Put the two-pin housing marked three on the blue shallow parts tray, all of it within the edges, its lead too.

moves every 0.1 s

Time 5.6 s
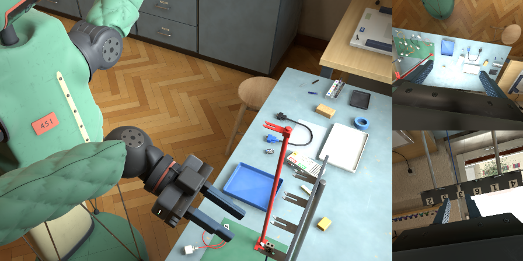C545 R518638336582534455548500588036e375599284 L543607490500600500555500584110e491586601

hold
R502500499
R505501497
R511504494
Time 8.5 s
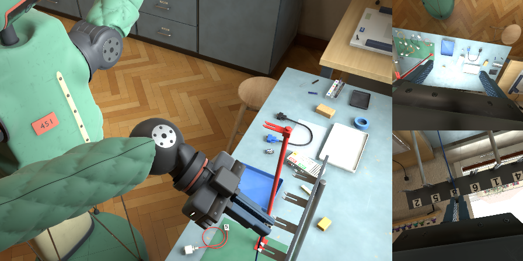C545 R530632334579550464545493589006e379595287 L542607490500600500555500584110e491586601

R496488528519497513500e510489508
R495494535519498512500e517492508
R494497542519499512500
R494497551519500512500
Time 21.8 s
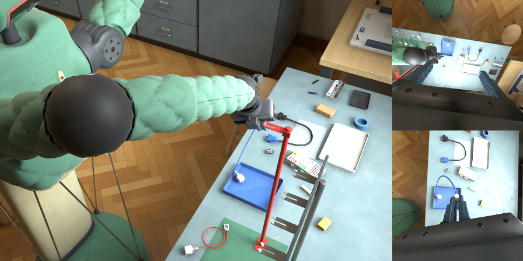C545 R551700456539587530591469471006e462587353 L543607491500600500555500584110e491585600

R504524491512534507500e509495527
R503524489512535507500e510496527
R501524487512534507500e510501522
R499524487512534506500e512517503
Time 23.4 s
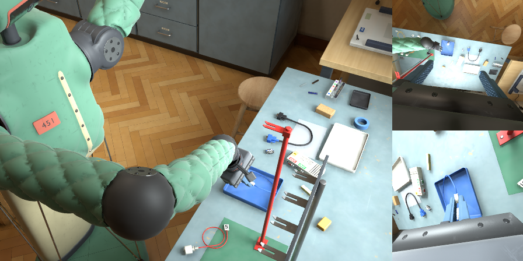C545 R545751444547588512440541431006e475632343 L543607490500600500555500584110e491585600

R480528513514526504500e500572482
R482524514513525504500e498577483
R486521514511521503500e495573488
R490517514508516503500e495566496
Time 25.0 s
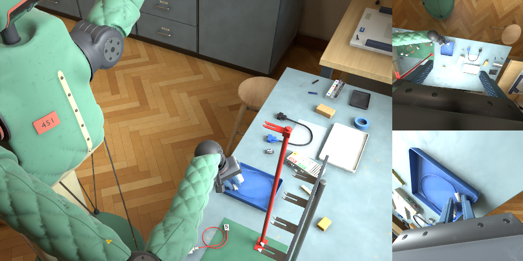C545 R536768456545589512413546481019e470685335 L543607490500600500555500584110e491585600

R498500499
R497497499e498508500
R495493499e495513498
R493488499e493516496
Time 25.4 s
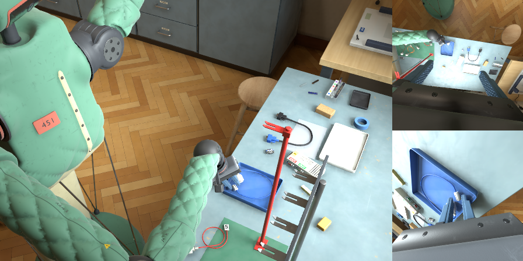C545 R535767455544589512413546481019e469687334 L543607490500600500555500584110e491585600

R493483498e495508496
R494480499e499499498
R498475500e502490499
R498469500e504483499
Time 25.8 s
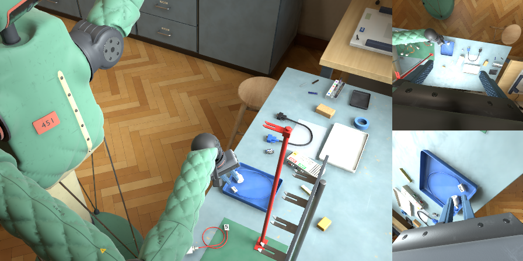C545 R533759455544589512413546481019e467687332 L543607490500600500555500584110e491585600

R499462500e504479498
R500456500e504477498
R499455500e504475498
R498460499e503478498
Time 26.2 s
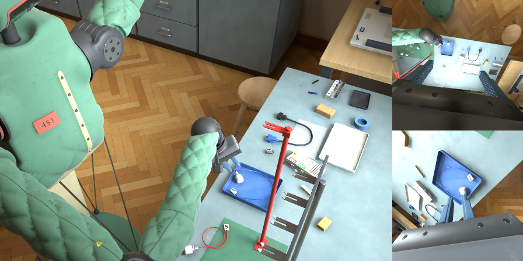C545 R533741455544589512413546481019e469677330 L543607490500600500555500584110e491585600

R499467500e503483500
R499478500
R499486500
hold
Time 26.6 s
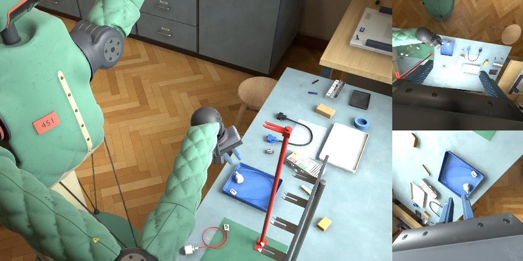C545 R533733455544589512413546481019e469671330 L543607490500600500555500584110e491585600

R499497500
hold
hold
hold
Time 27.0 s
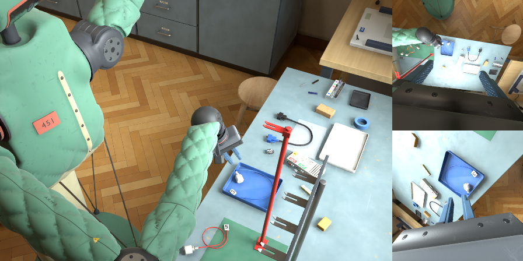C545 R533733455544589512413546481019e469671330 L543607490500600500555500584110e491585600

hold
hold
hold
hold
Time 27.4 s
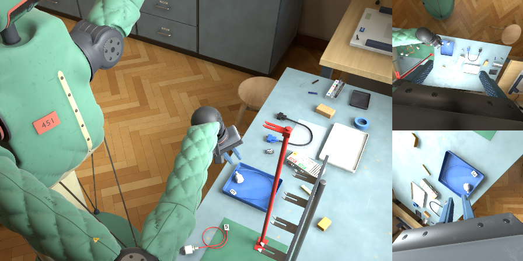C545 R533733455544589512413546481019e469671330 L543607490500600500555500584110e491585600

hold
hold
hold
hold
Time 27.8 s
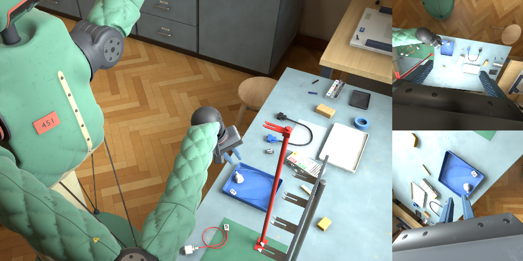C545 R533733455544589512413546481019e469671330 L543607490500600500555500584110e491585600

done
